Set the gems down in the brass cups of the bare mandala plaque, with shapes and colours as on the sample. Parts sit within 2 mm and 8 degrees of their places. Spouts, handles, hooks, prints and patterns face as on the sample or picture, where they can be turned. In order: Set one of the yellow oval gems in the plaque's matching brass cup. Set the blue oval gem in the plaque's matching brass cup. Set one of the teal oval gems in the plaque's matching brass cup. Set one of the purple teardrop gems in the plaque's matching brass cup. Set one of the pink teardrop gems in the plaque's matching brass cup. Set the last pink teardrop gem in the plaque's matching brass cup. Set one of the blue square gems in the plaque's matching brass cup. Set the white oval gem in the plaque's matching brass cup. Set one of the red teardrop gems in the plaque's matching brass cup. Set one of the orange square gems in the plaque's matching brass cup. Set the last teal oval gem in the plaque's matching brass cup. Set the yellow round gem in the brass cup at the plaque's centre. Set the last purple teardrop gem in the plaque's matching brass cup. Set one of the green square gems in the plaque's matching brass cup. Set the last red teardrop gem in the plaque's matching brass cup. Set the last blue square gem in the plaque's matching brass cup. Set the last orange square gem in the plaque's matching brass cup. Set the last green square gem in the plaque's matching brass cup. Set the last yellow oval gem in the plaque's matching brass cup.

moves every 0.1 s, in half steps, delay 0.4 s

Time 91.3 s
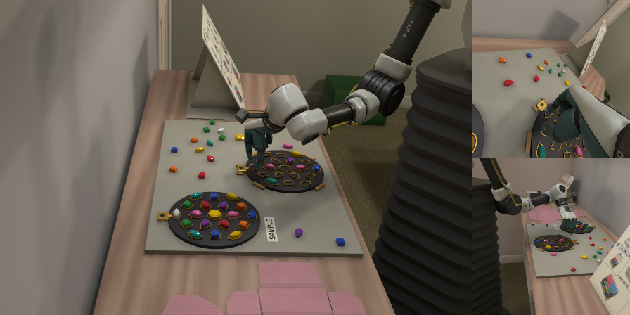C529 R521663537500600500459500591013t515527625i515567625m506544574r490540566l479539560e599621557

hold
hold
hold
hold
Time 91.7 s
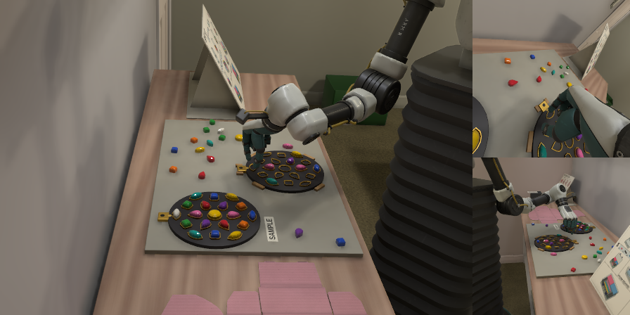C529 R520663536500600500457500590013t515527625i515567625m506544574r490540566l479539560e598621559

hold
hold
R491496507500492500500t500499500i500501500
R474498517500484500500
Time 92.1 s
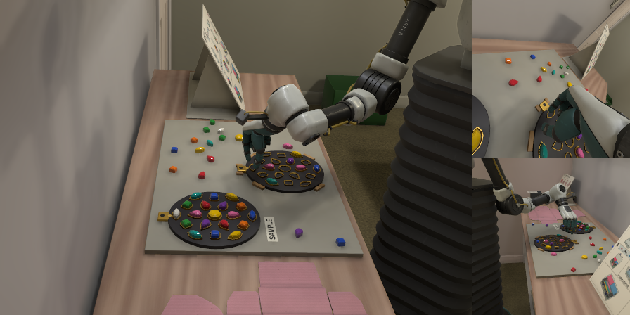C529 R520663536500600500457500590013t515527625i515567625m506544574r490540566l479539560e598621559

R451498532500470500500
R431500545500460500500
R414498557500448500500
R405498562500440502500
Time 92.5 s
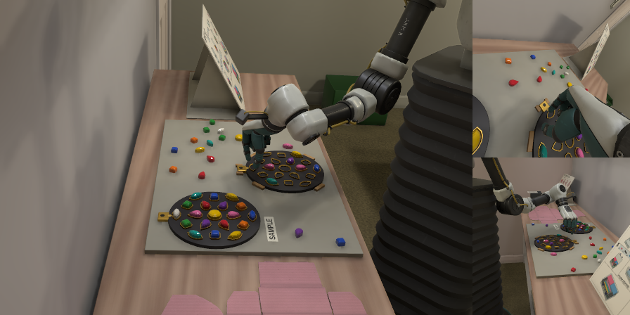C529 R520663537500600500455500590013t515527625i515567625m506544574r490540566l479539560e597621560

R398498565500436502500
R398498565500436502500
R396498565500436502500
R399498563500438502500
